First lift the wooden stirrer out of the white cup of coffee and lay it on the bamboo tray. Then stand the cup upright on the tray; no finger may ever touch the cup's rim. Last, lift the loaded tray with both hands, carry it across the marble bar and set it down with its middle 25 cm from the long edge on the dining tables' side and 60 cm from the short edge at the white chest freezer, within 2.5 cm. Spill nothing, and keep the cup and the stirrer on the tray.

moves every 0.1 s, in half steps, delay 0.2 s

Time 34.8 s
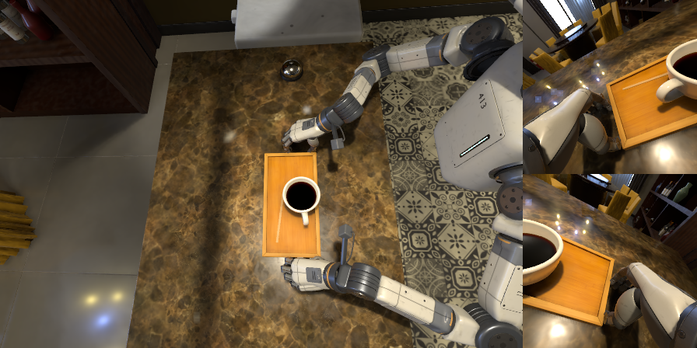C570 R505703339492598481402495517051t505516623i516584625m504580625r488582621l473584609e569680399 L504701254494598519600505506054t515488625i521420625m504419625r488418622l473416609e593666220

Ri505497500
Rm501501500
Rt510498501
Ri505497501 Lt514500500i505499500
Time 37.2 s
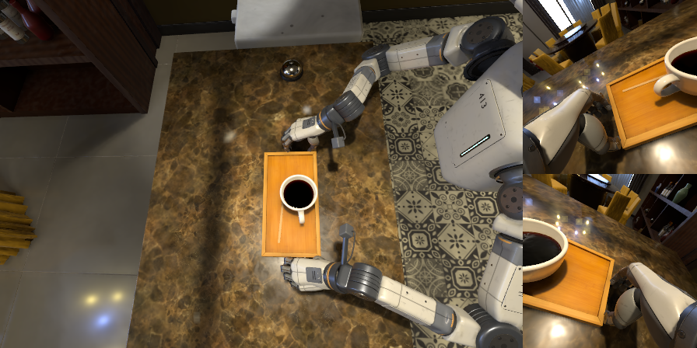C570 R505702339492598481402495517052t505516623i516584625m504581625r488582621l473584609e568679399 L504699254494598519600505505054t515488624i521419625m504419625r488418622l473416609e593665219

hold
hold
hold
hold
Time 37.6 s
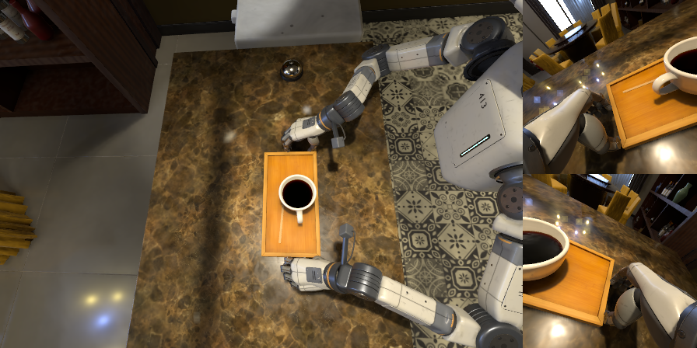C570 R505702339492598481402495517052t505516623i516584625m504581625r488582621l473584609e568679399 L504699254494598519600505505054t515487624i521419625m504419625r488418622l473416609e593665219

Lt514502500
hold
Lt513502500
hold
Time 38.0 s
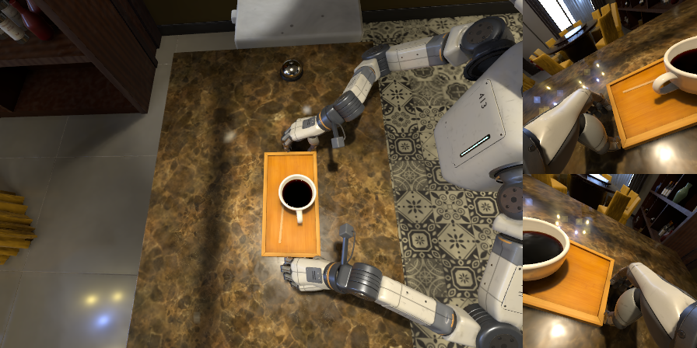C570 R505702339492598481402495517052t505516623i516584625m504581625r488582621l473584609e568679399 L504699254494598519600505505054t515487625i521419625m504419625r488418622l473416609e593665219

hold
hold
hold
R500488473 L498494526
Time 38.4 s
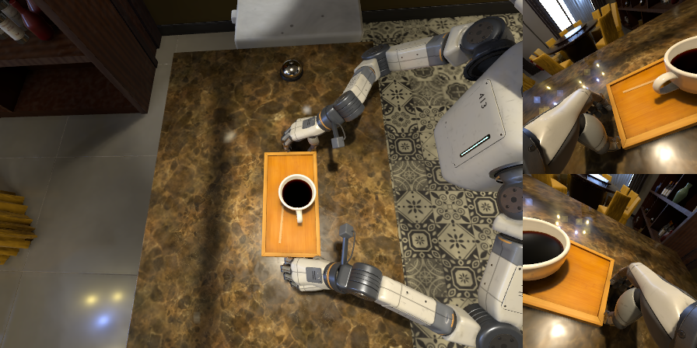C570 R505702339492598481402495517052t505516623i516584625m504581625r488582621l473584609e568679399 L504699254494598519600505506054t514487625i521419625m504419625r488418622l473416609e593665219

R492484473 L489490526
R481480474 L479486527t512502500
R469476476494492502500 L467482529t512502499
R453474477 L453478531507502502500
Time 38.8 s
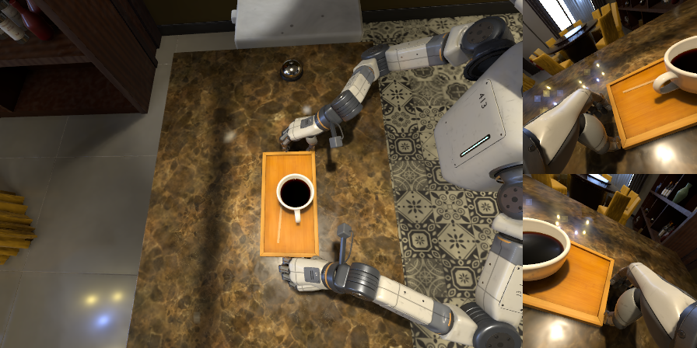C570 R503701339492598481401495517052t505516623i516584625m504581625r488582621l473584609e567678399 L502699254494598519600505506054t515487625i521419625m504419625r488418622l473416609e592666220

R438472477495490504500 L441476531
R428474477e466478467 L429480533507502502500
R418480478e465476461 L418486534
R411486478495492504500e463470455 L410490535505502503500
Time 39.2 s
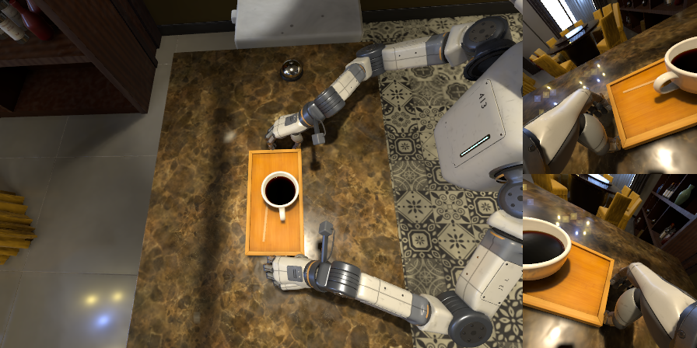C570 R492698340493598481401496515052t506516623i516584625m504581625r488582621l473584609e562674396 L491695255494598520600505507054t514488624i521419625m504419625r488418622l473416609e582668225

R409488478493490504500e462466451 L410494535505502503500
R415492476e463462451 L415498535t512502501
R423498474e464452453 L421502535
R433504473495492506500e466448452 L429508535506502505500
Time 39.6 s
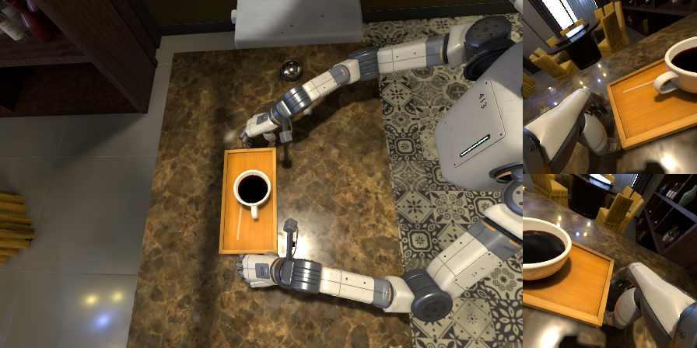C570 R472697342494598480401496513052t506516623i516584625m504581625r488582621l473584609e555668388 L472695257494598520600504508054t515488624i521419625m504419625r488418622l473416609e566667236

R442510470e471450448 L437514534
R457510470e476462445 L451514532t511502500
R467506468 L464512532
R479506467 L476512531
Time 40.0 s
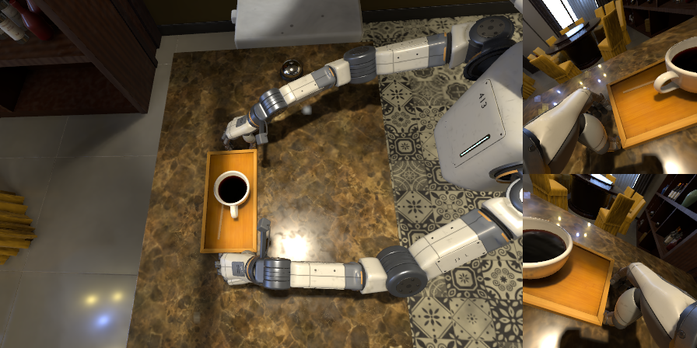C570 R457701344494598481401496513052t506515623i516584625m504581625r488582621l473584609e548657379 L459699258494598520600504509054t515487625i521419625m504419625r488418622l473416609e554661248

R491506465 L486512530
R499506465 L493508530
R502508466 L494504529t511503500
L494504529
